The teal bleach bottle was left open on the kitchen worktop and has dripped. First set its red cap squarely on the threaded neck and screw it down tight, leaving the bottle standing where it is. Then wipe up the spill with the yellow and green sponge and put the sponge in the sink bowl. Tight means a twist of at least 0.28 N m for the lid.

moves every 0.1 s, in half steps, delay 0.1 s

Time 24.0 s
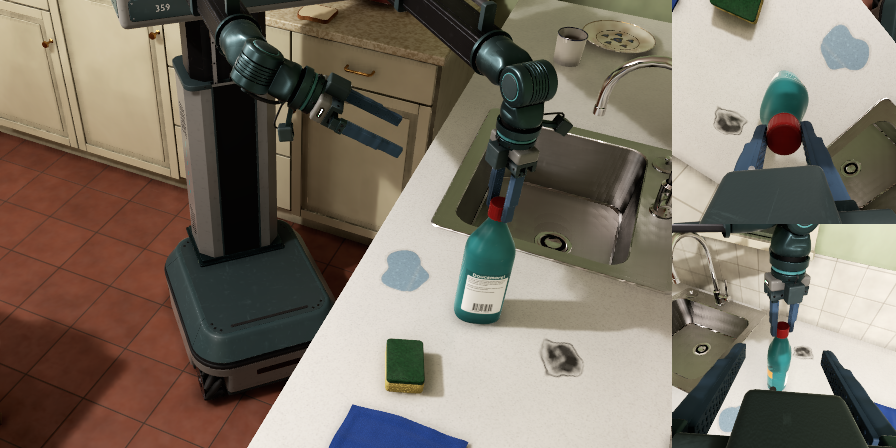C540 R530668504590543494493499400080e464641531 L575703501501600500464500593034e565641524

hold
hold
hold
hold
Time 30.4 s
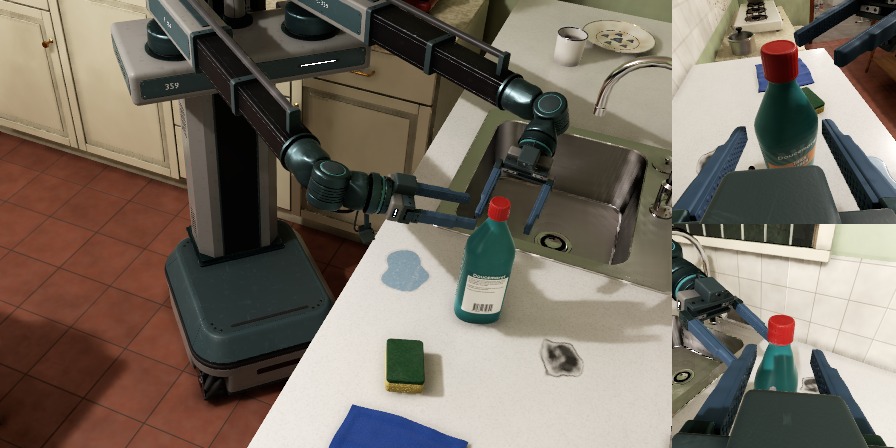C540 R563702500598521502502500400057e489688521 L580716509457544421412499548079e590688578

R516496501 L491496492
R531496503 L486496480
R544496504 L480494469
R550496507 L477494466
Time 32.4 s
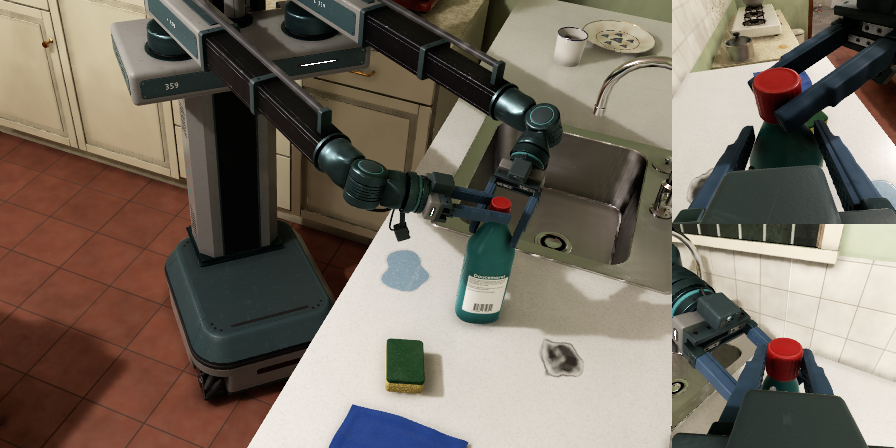C540 R578702502598521502502500400034e503688522 L573715498456543421413500549063e586688568

hold
hold
hold
hold
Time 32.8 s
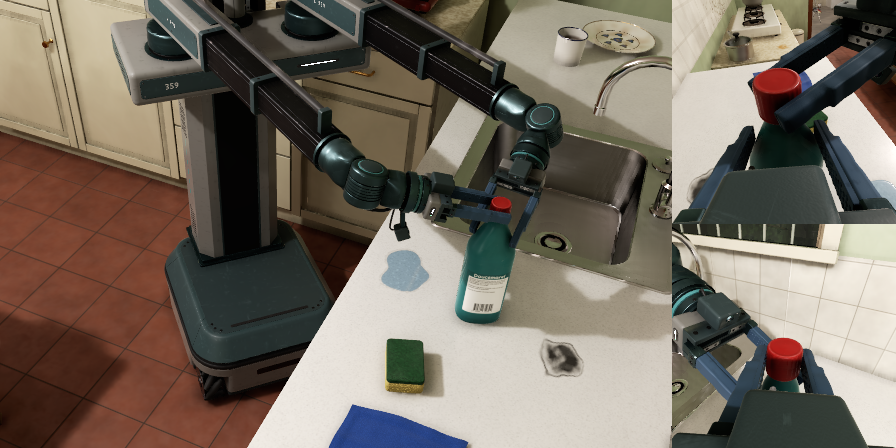C540 R578702502598521502502500400034e503688521 L573715498455543421413500549062e586688568

R499494499499508499500
R497494497499516499500
R497494497500522500500
R499494496500522500500
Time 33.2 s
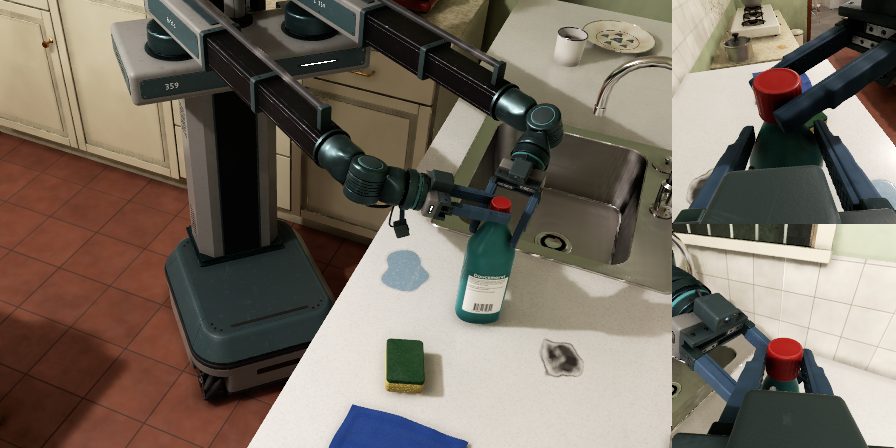C540 R578702501597521493493500400034e503688527 L573715498455543422413499550062e586688568

R497494497500520500500
R496494496500522500500
R497494494500522500500
R496494496499520499500
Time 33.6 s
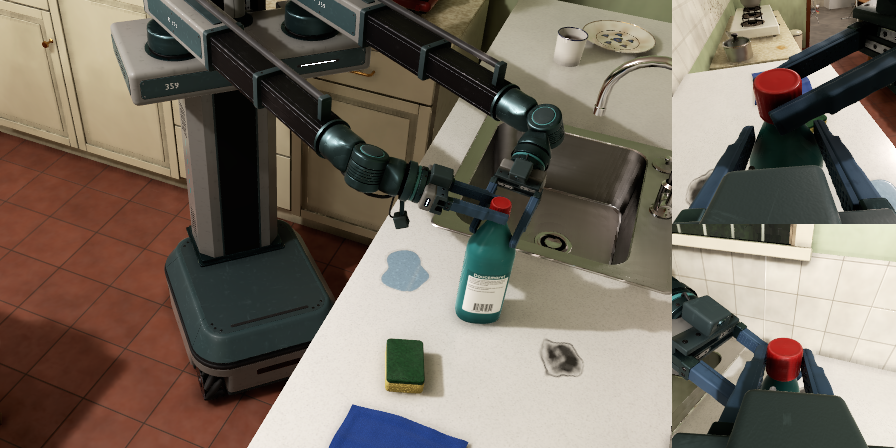C540 R578702501596521480479500402034e503688534 L573715498454542422413499550062e587688567

R497494497499514499500
R497494497
hold
hold
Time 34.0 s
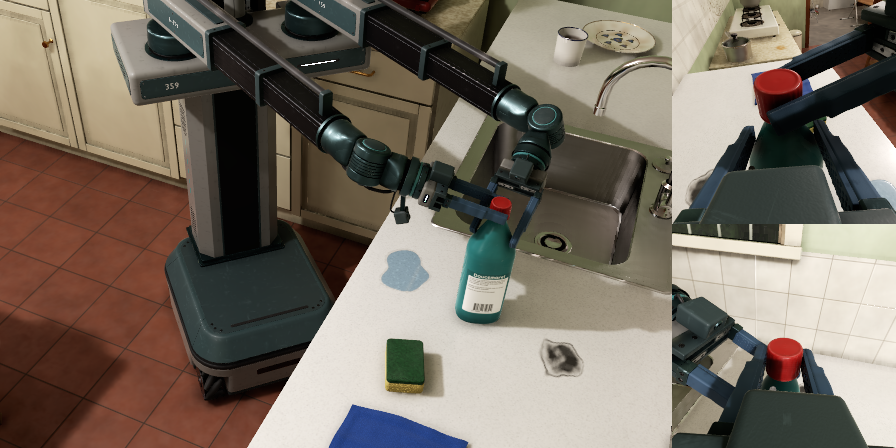C540 R578702501595521476475500403034e504688536 L573715498454542422413499550062e587688567

R499496501500500500500 L499496501500500500500
hold
hold
hold
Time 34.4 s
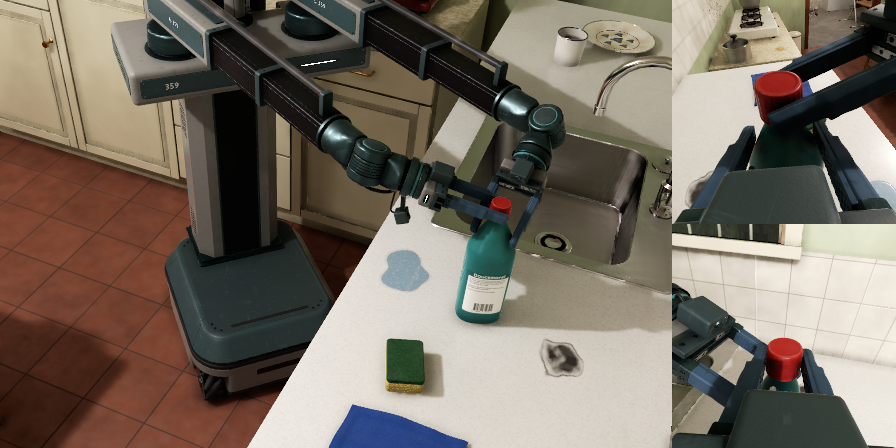C540 R578702501595521476475500403034e504688536 L573715498454542422414499550061e587688567

L499496501500500500500
hold
L499498501500500500490
hold
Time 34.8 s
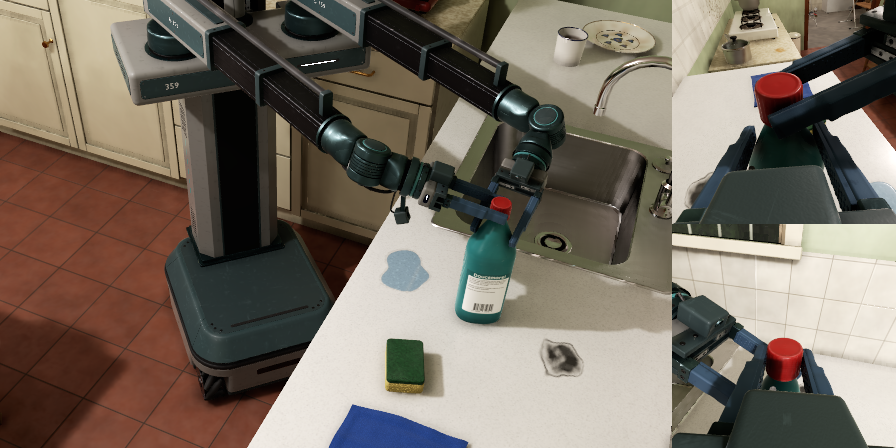C540 R578702501595521476475500403034e504688536 L573714497453541422414499551060e587688567

hold
R499496501500500500514 L500498503501500499516
hold
hold
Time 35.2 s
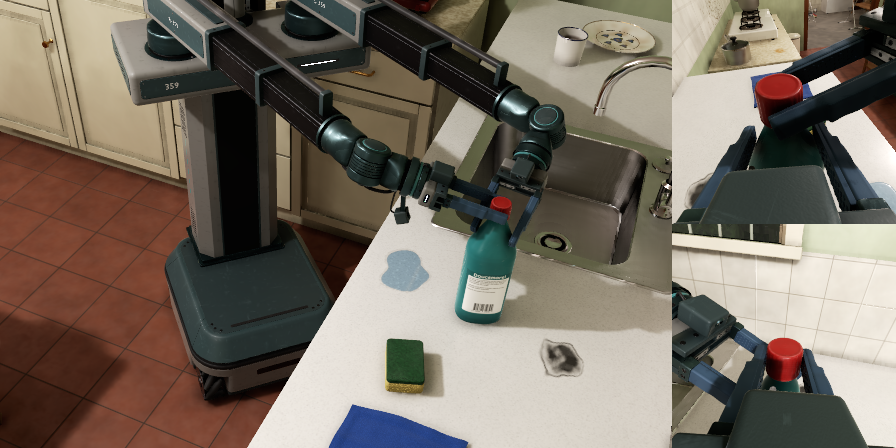C540 R578702501595521476476500403034e504688536 L573714497453541422414499551059e587688567

hold
hold
hold
R484494504500502500509 L501498510500496497500
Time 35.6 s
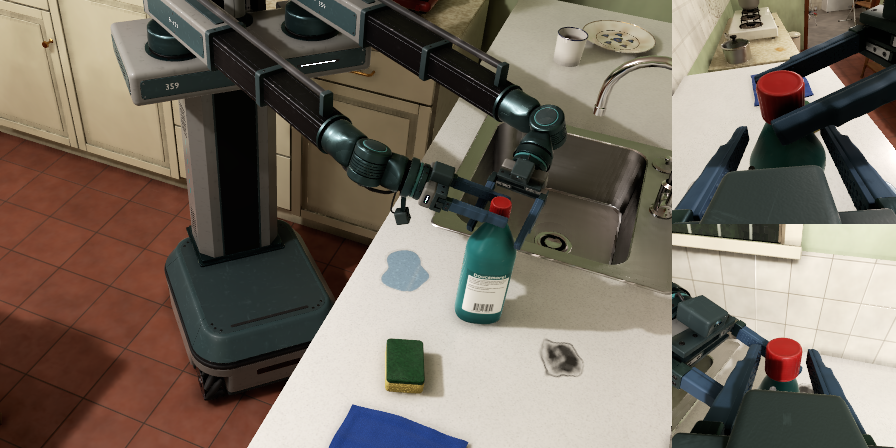C540 R578702501595521476475500403048e504688536 L574715498453542422414499551076e587688567

R463494509500506500500 L509502525501494496500
R435496517500506500517 L520500548
R404500529500504503500 L536498569
R387510537501506507508 L526502585503498497504
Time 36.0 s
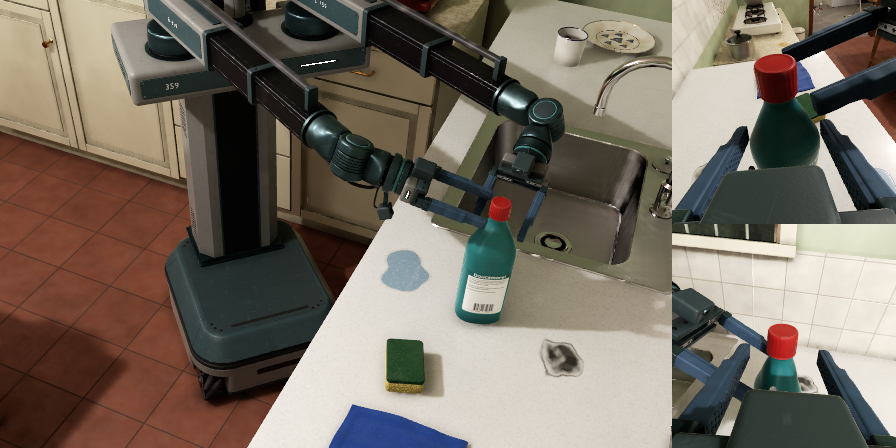C540 R565702504594522472472500404074e492688542 L579716507456543421413500548076e590688577

R380522541504512513500 L493512595507494496500
R384532543506516517500 L452522582511492494500
R384540543509520520500 L418528554516490493500
R386544544510522521500 L398532529517488491500
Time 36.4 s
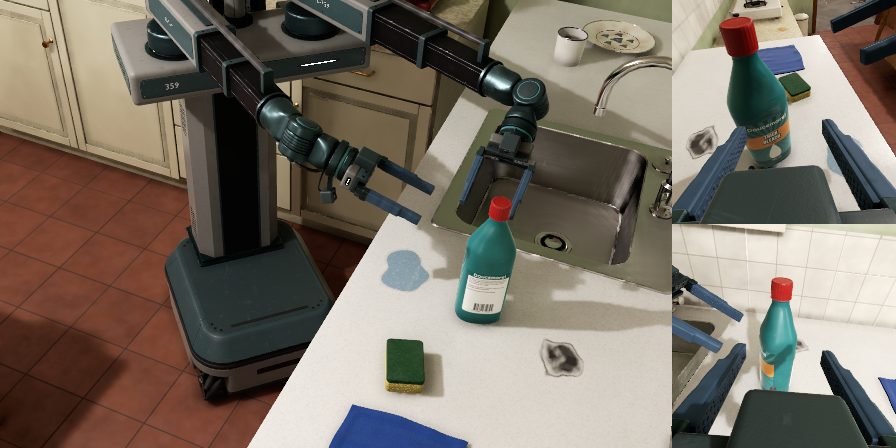C540 R539710513587534463461500408079e472688558 L570721524463551423410500543080e577688592

R386544547510522521500 L393532517517486491500
R388542550511520520500 L398532503518486493500
R387540551511520520500 L407534481521486493500
R388542553511520520500 L426534449521486493500
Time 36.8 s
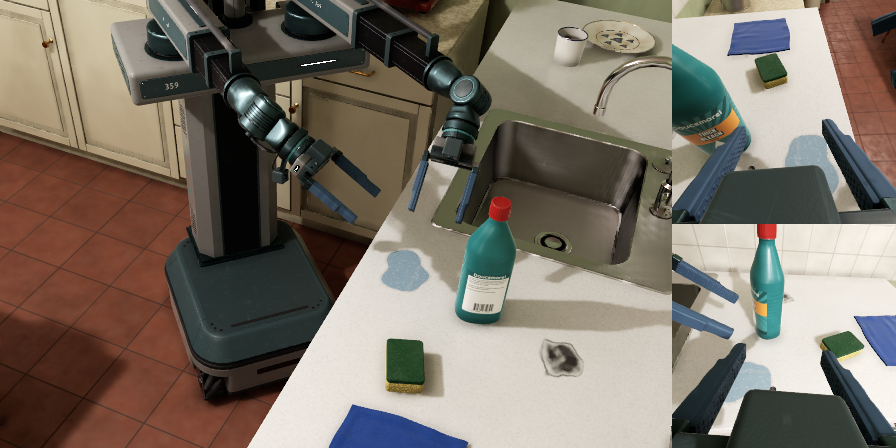C540 R517718522575547454448500414079e460688571 L550727525473562426406500535080e557688594

R387542554514522520500 L453532422521486493500
R388548553517522523500 L473530405520486494500
R390556551521524527500 L484524397518488496500
R390564551528526531500 L490522397517488497500
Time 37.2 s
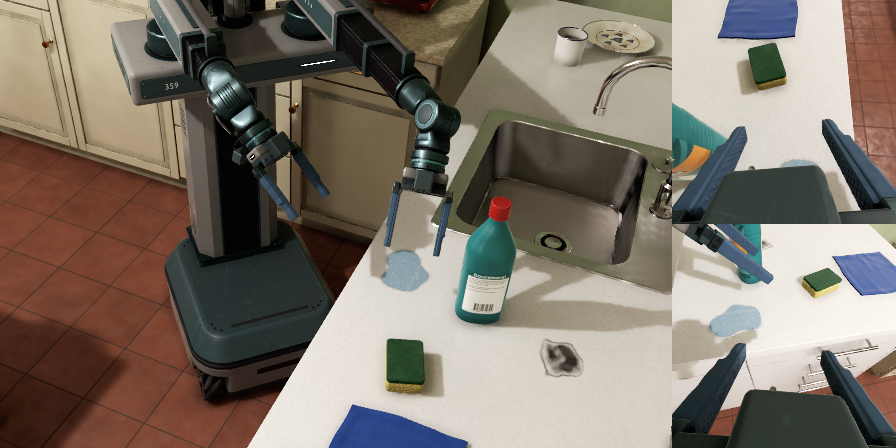C540 R489730534555567450433500426079e445688589 L541735503484575436403500523080e541688568

R391568556535528532500 L491522395518488496500
R394568564541530535500 L490520397517488494500
R400564575547532535500 L491518398516488496500
R407554591552532535500 L491516404516488499500
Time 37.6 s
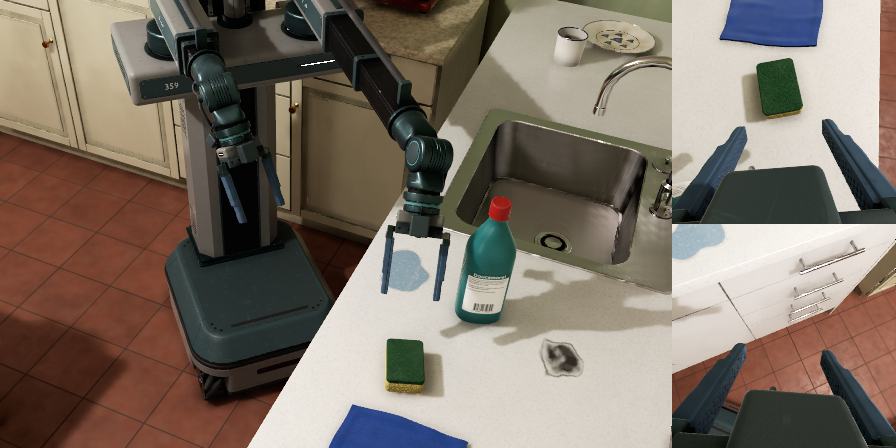C540 R468743546529587461420500441079e441688593 L539740483492582444401500515080e538688546

R417540604557532534500 L493514411516490499500
R437522598550530527500 L494510429513492499500
R461508577538522518500 L496504453507494499500
R482500550524512510500 L499498479
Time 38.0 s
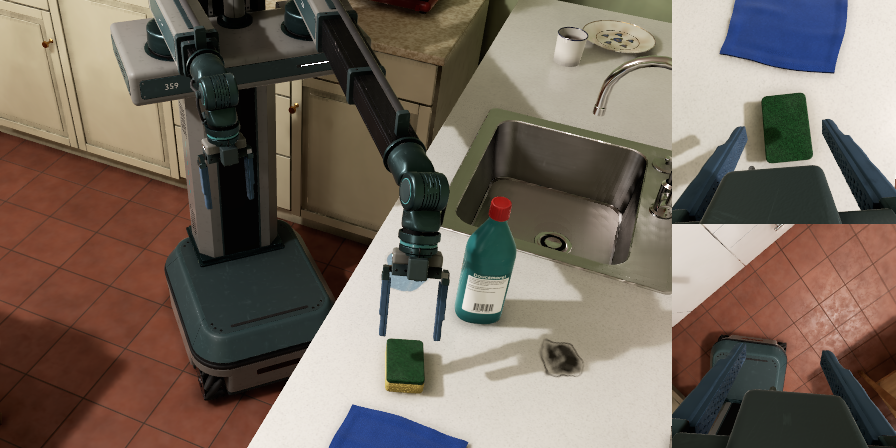C540 R451751566503600492408500461079e440688594 L537744464496588452400500508080e534688521

R496498521 L500496494500500500500
R500496506504500501500
L499496501500500500500
hold
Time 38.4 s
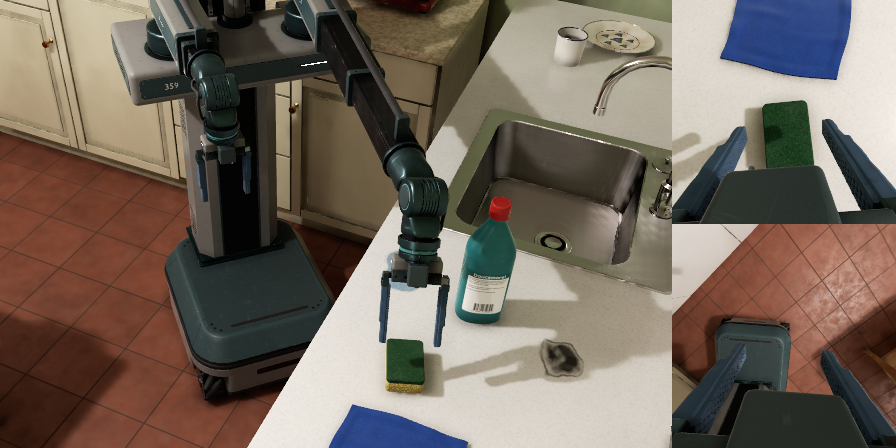C540 R450751570499600500407500464079e441688593 L537744462497588453400500507080e534688517

R501502501 L500500503
R501514501e501518499 L500512503e500518500
R501532501e500532500 L500530503e501532499
R501546501e500542500 L499544501e500542494
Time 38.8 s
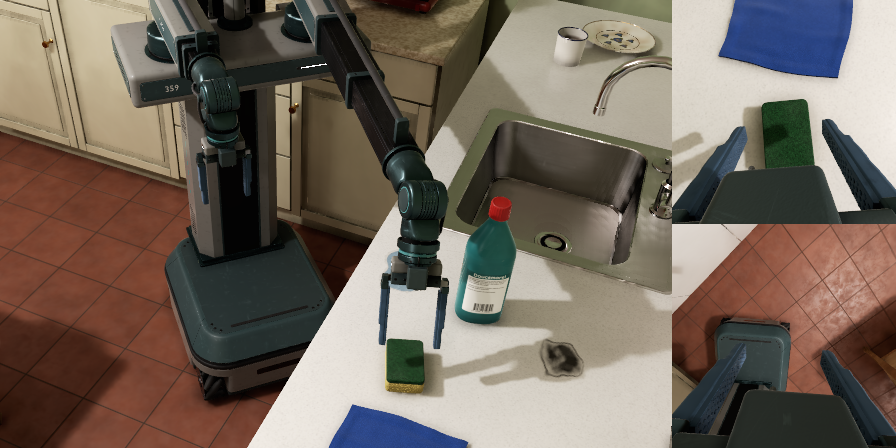C540 R450754570500600500407500464079e441690593 L537746463497588453400500507080e534690517

R500552503e500544500 L499550501e500544492
R499552501e500544500 L499550501e500544492
R499548501e500542500 L500544503e501542499
R499536501e500540500 L501532501e501540504
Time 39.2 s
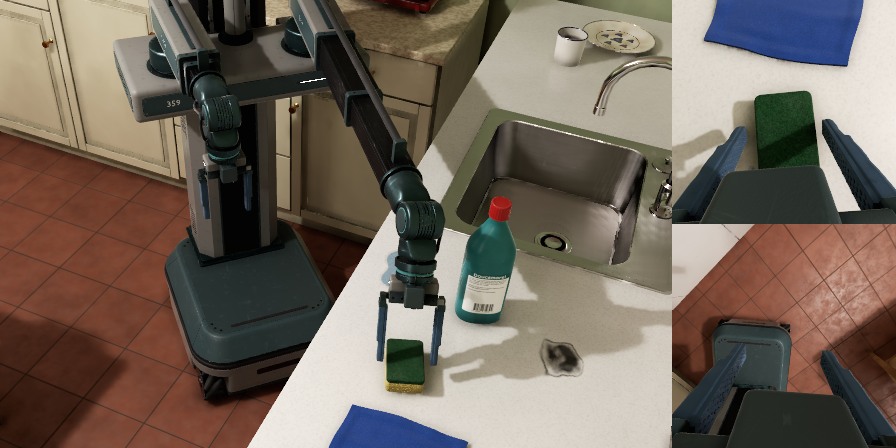C540 R450764570500600500407500464079e441700593 L537757462497589454400500507080e533700516

R500518503 Le501520504
L500498503
hold
hold
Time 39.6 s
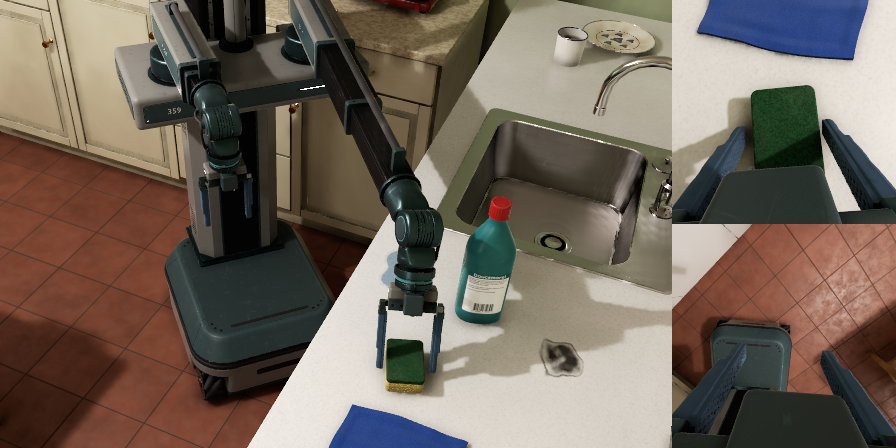C540 R450768570500600500407500464079e441705593 L537760463497588453400500507080e534705517

R500496500
L499496501500500500464
hold
hold
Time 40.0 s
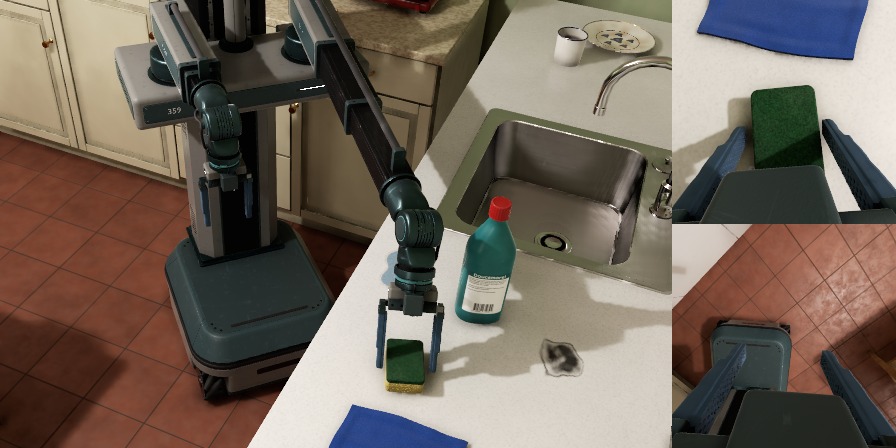C540 R450768570500600500407500464079e441705593 L537760462497588453400500507073e534705517

hold
hold
hold
hold
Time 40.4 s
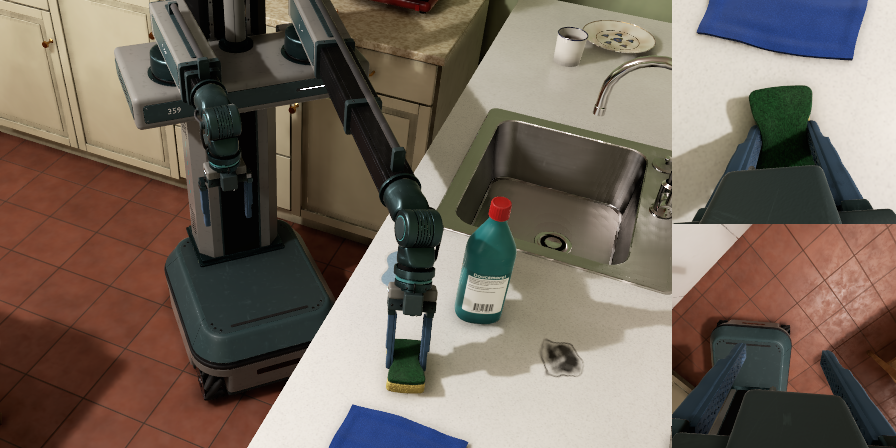C540 R450768570500600500407500464079e441705593 L537760463497588453400500507046e534705517

hold
R500492503 L501492501
R500482503e500484500 L501480501e501484499
R500470503e500474500 L499470501e501474499
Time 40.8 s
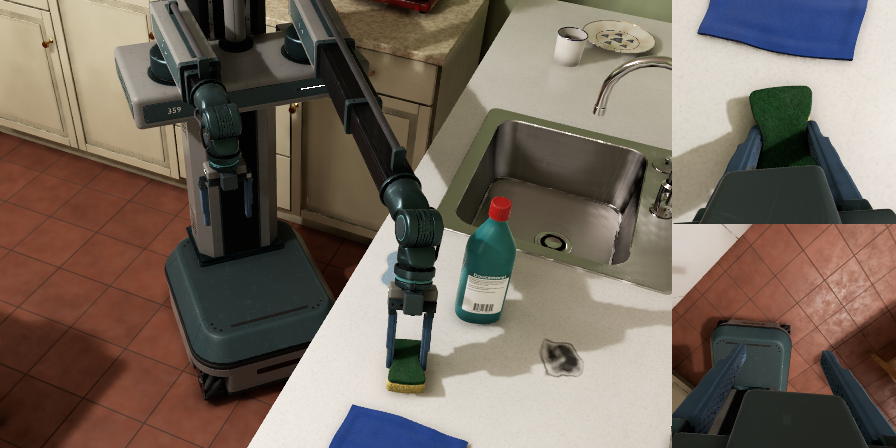C540 R450766570500600500407500464079e441703593 L538759462497588453400500507045e534703517

R499470501e500474500 L499468501e499474499
R499482501e500484500 L499480501e501484499
hold
R501498501
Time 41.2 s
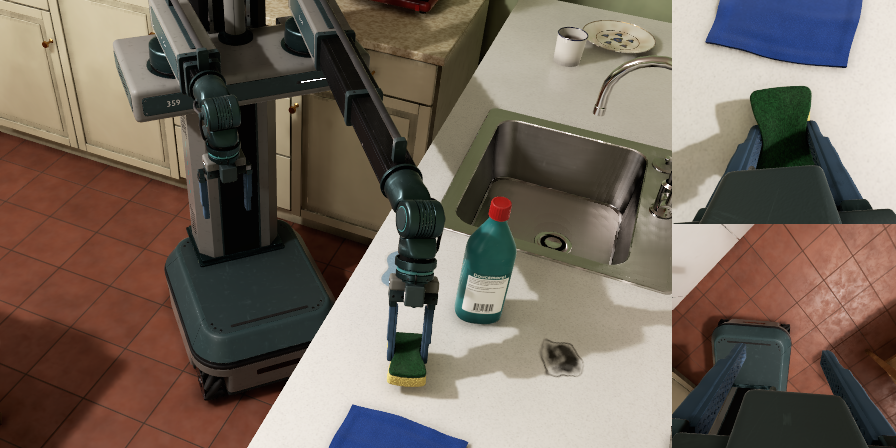C540 R450762570500600500407500464079e441700593 L537755462497588453400500507045e534700517

hold
hold
L496496516500496500500
L490496533500490500500
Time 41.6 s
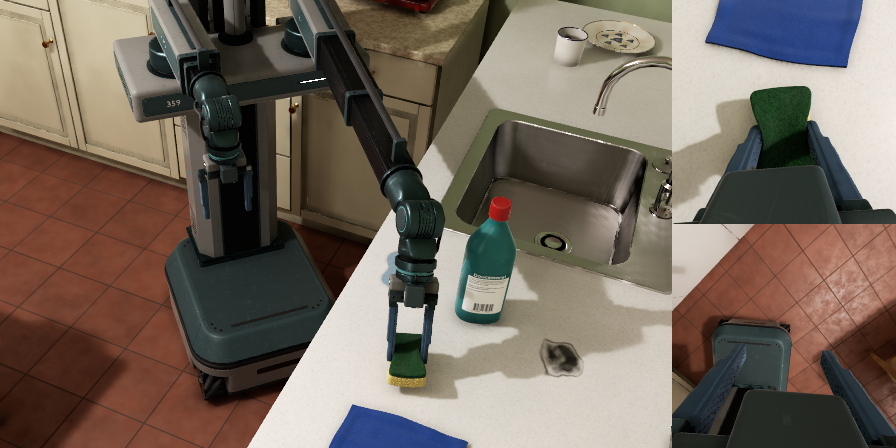C540 R450763570500600500407500464079e441700593 L537755463497588453400500506045e533700518

L482494561500480500500
L473496584500470500500
L469496602500466500500
L472496610501462499500
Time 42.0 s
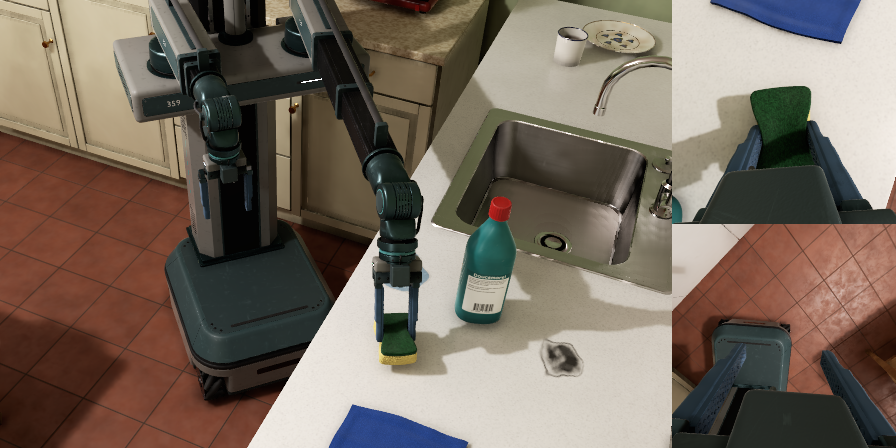C540 R450763570500600500407500464079e441700593 L532755480506588453401500486045e523700535

L486496613501458499500
L506496613500456500500
L533498609500456500500
L554498602500456500500
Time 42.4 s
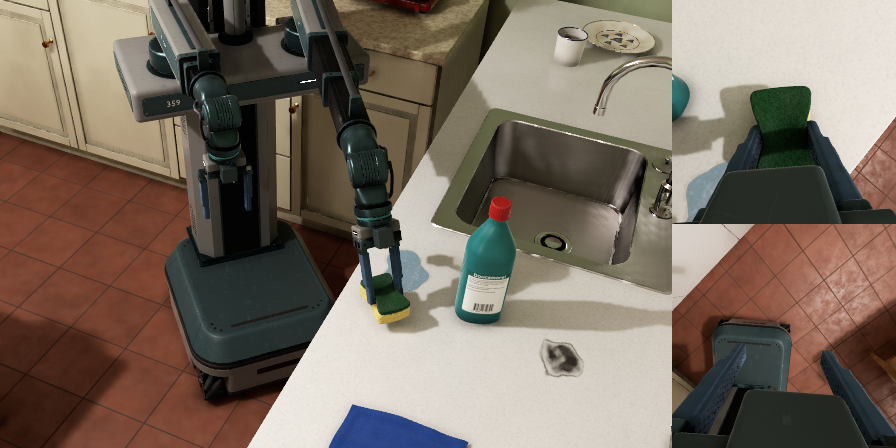C540 R450763570500600500407500464079e441700593 L533755505522588458411500455045e515700556

L574498590500458500500
L587498580503462500500
L587498572503466500500
L578496563500468500500
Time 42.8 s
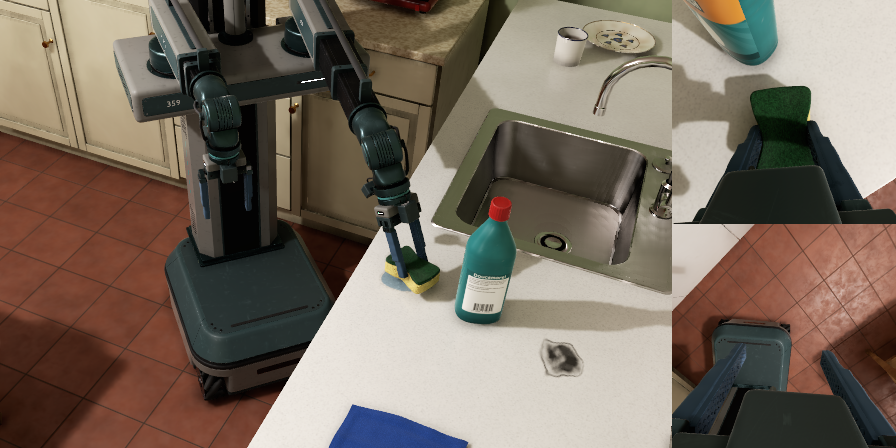C540 R450763570500600500407500464079e441700593 L550755523533588466428500431045e524700569

L555496546500476500500
L531496528501486499500
L513496513
hold
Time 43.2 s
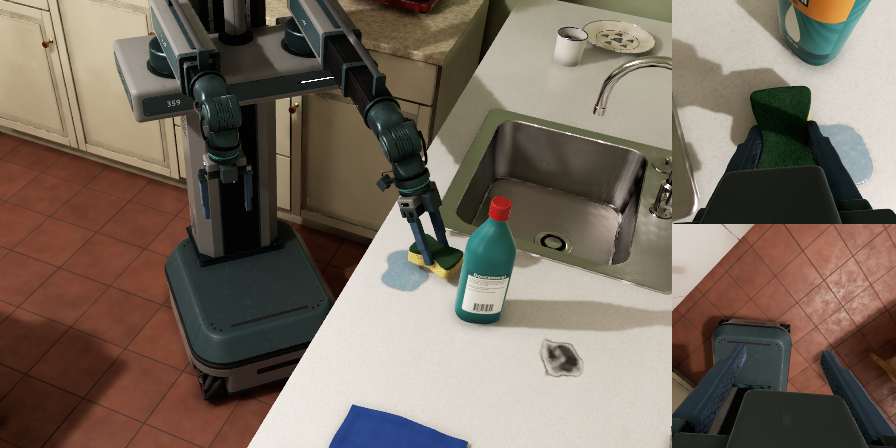C540 R450763570500600500407500464079e441700593 L559755530537588471437500422045e529700573

L500496503500500500500
hold
hold
hold
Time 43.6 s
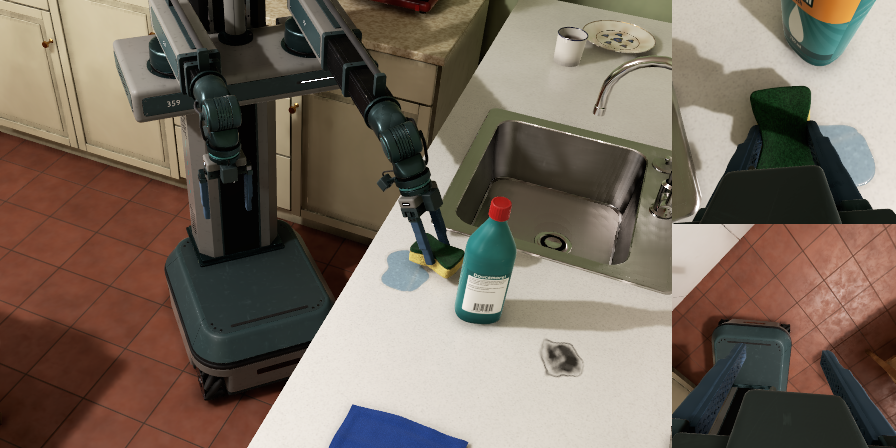C540 R450763570500600500407500464079e441700593 L559755530537588471437500422045e529700573

R499502501 L499502501
R499514501e499516501 L499514501e501516499
R499526501e499530501 L499526501e500530500
R500530503e499532501 L499530501e500532500
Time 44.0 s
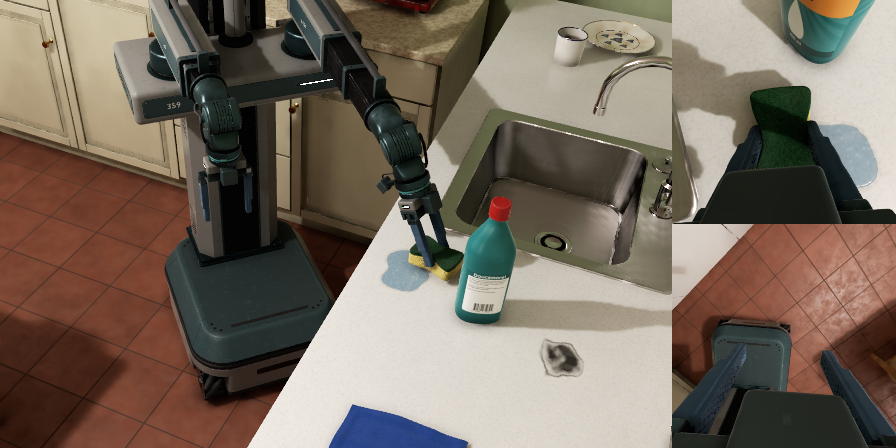C540 R450765570500600500407500464079e441701593 L559758530537588471437500422045e529701573

R500520503e499524501 L500520503e500524500
L500506503
hold
hold
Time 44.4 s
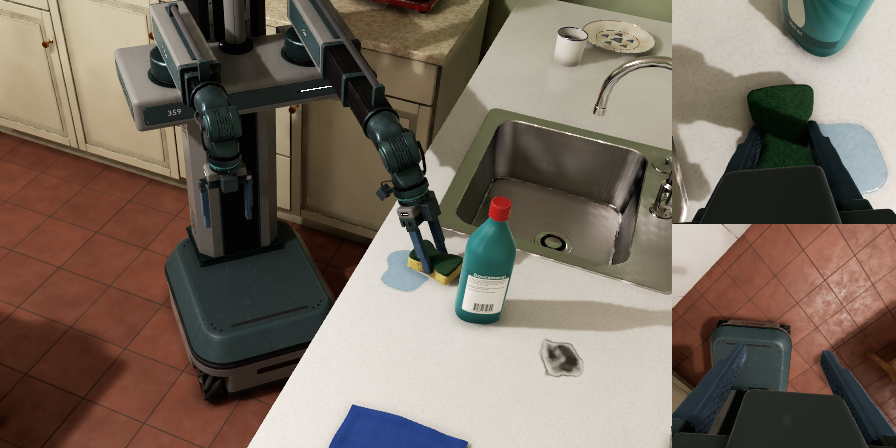C540 R450769570500600500407500464079e441706593 L559761530537588470437500422046e529706573

hold
hold
L494500494
L489500489
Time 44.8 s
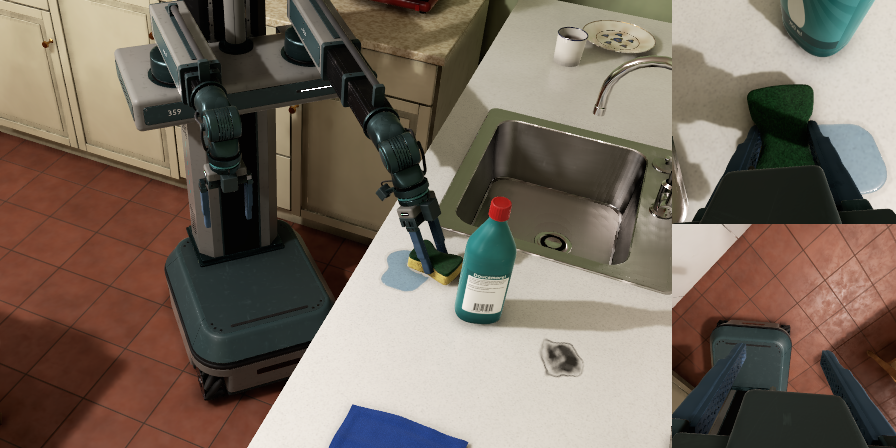C540 R450769570500600500407500464079e441706593 L559761530537588471437500422046e529706573

L487500484
L487498484
L486498486499500501500
L486500486
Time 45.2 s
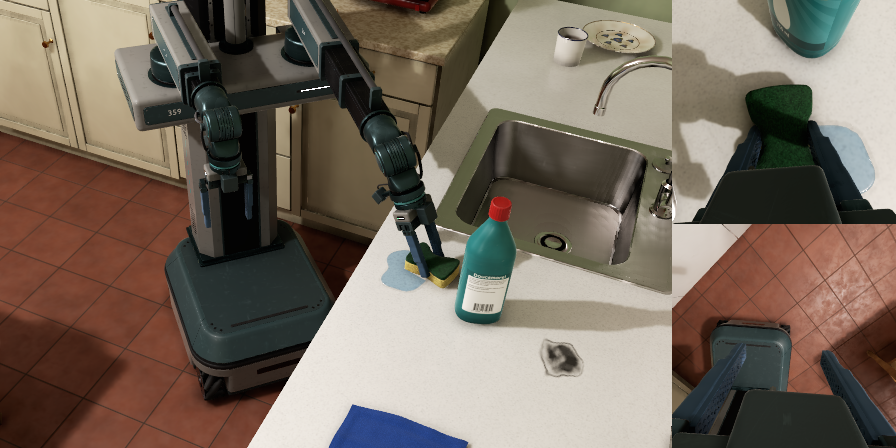C540 R450769570500600500407500464079e441706593 L556761527537588471437501422046e526706569

L487500484
L487498484
L487498484
L486498486
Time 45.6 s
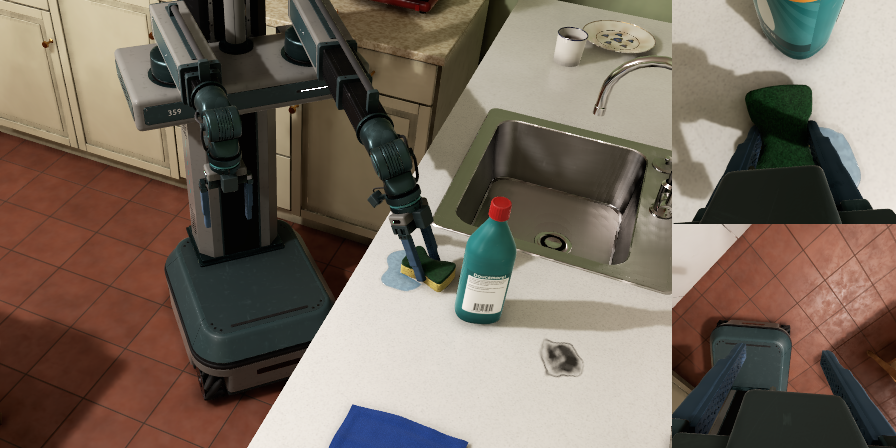C540 R450769570500600500407500464079e441706593 L554761524537588471437500422046e525706566

L486498486
L487498484
L487500484
L487500484
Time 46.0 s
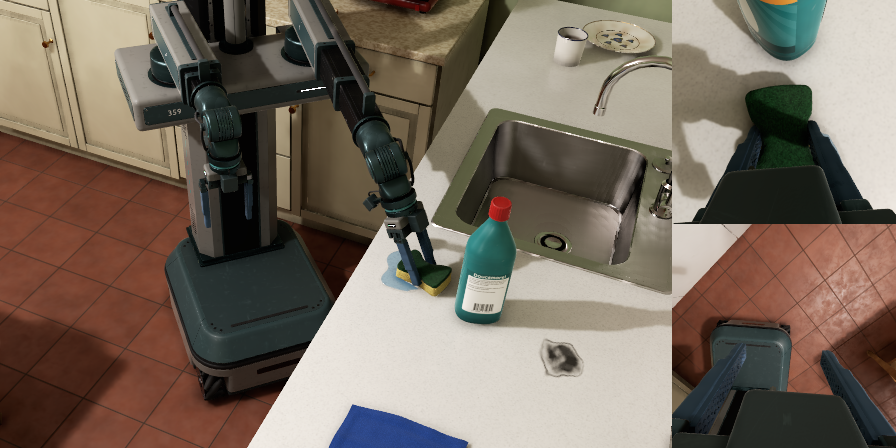C540 R450769570500600500407500464079e441706593 L552761521537588471437500422046e523706564

L486498486
L484498485
L486498483
L487498484
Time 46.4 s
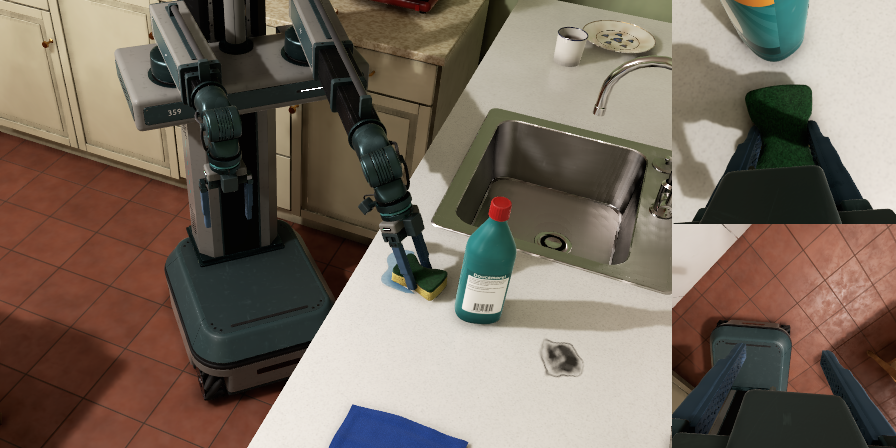C540 R450769570500600500407500464079e441706593 L549761518537588471437500422046e521706561

L487498487
L487498487
L490500487
L493500490
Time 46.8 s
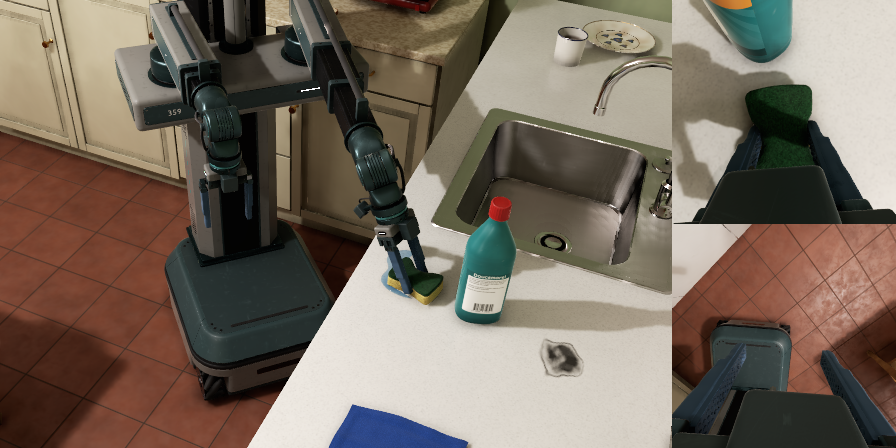C540 R450769570500600500407500464079e441706593 L547761515537588471437500422046e519706559

L491498492
L491498492
L490498490
L491498492
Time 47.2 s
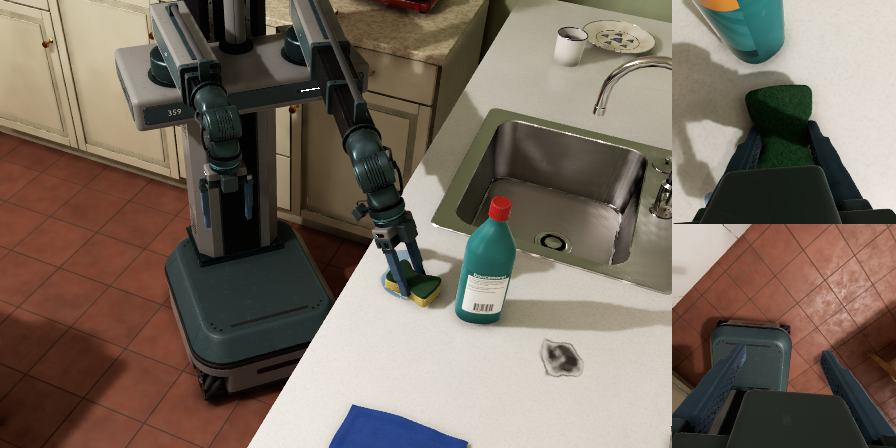C540 R450769570500600500407500464079e441706593 L546761513537588471437500422046e518706557

L491498492
L491500492
L491500492
L491498492
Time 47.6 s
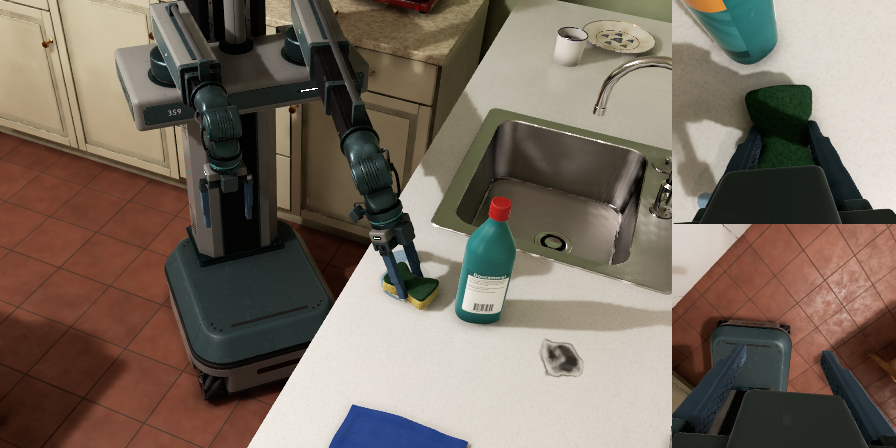C540 R450769570500600500407500464079e441706593 L545761512537588471437500422046e517706556

L491498492
L491498492
L491498492
L491500492
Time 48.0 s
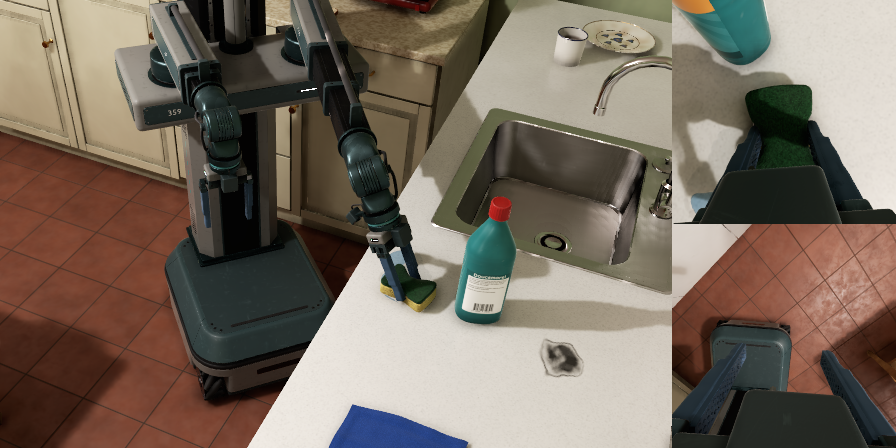C540 R450769570500600500407500464079e441706593 L543761510537588471437500422046e516706554

L491500492
L491498492
L489498492
L489498492
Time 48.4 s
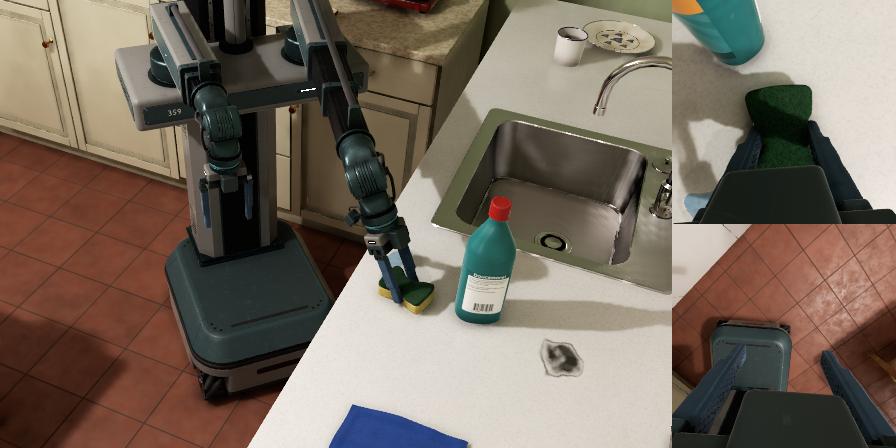C540 R450769570500600500407500464079e441706593 L542761509537588471437500422046e515706552

L489498494
L486498497
L476500504
L466500511
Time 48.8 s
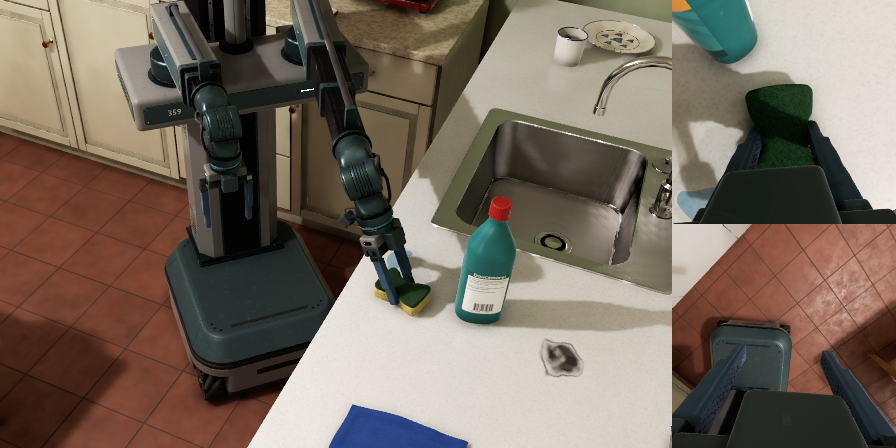C540 R450769570500600500407500464079e441706593 L539761508537588471437500422046e512706552

R499498501 L458498523
L458498531
L472498534
L489500534
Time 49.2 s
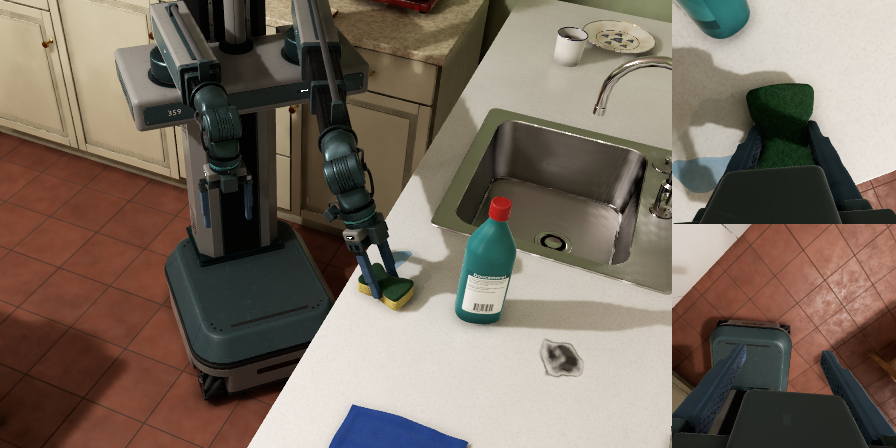C540 R450769570500600500407500464079e441706593 L531761514537588470437500422046e506706558

L503500531
L514498528
L518498527
L520498525
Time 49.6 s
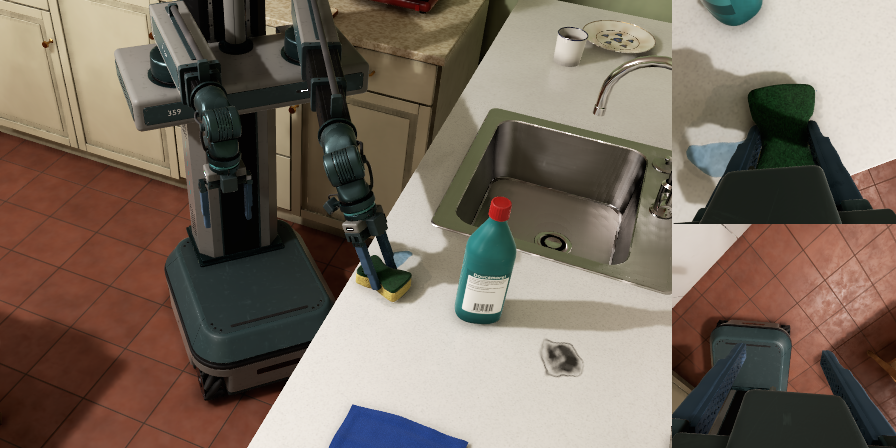C540 R450769570500600500407500464079e441706593 L533761519536588470437499422046e507706563

L520498525
L520498525
L520498525
L520498525
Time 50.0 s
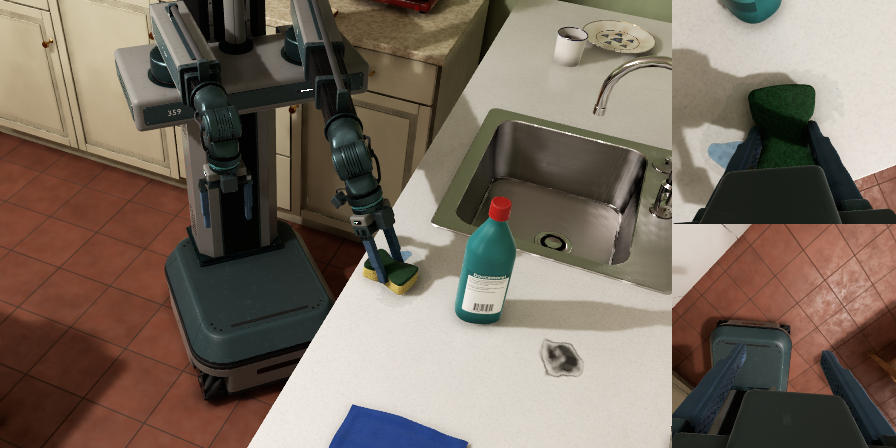C540 R450769570500600500407500464079e441706593 L537761524536588470437499422046e510706568

L520498525
L520498525
L521498527
L521498527
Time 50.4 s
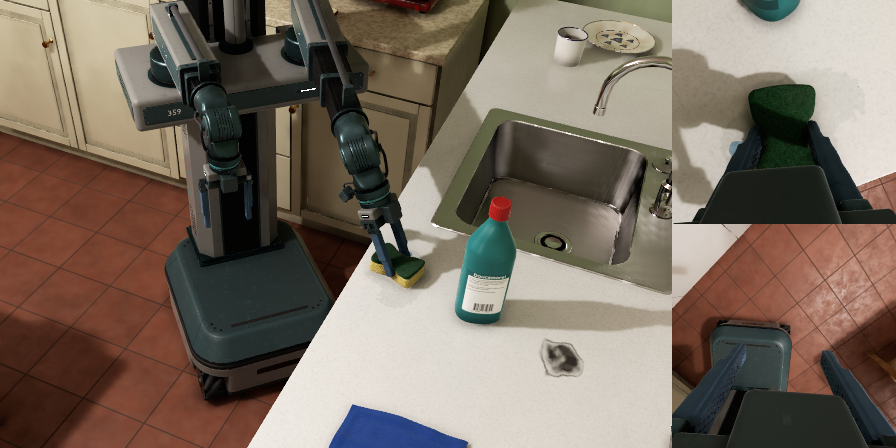C540 R450769570500600500407500464079e441706593 L540761528536588470437499422046e513706571

L520498525
L520498525
L520498525
L520498525
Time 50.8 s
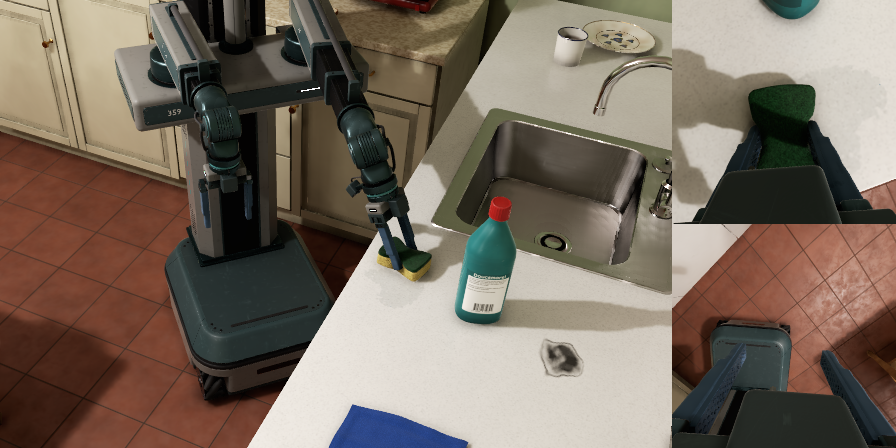C540 R450769570500600500407500464079e441706593 L544761533536588470437499422046e516706576

L517498520
L513498516
L509498511
L509498511
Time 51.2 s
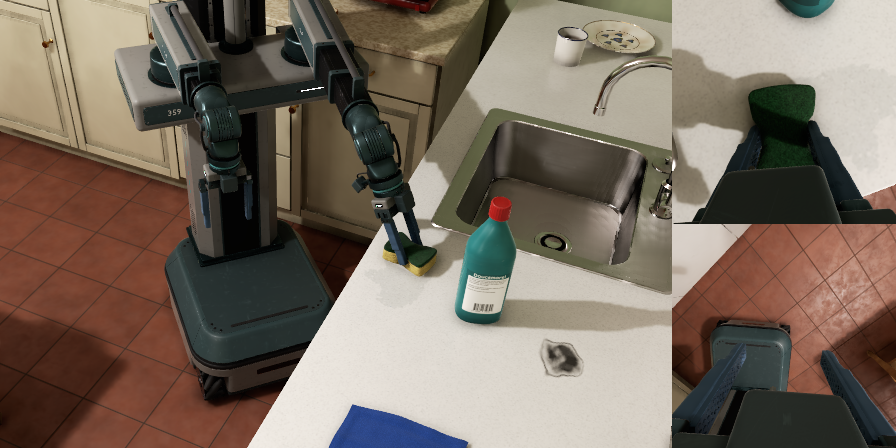C540 R450769570500600500407500464079e441706593 L547761536536588470437499422046e518706579

L509498511
L509498511
L509498511
L510498513
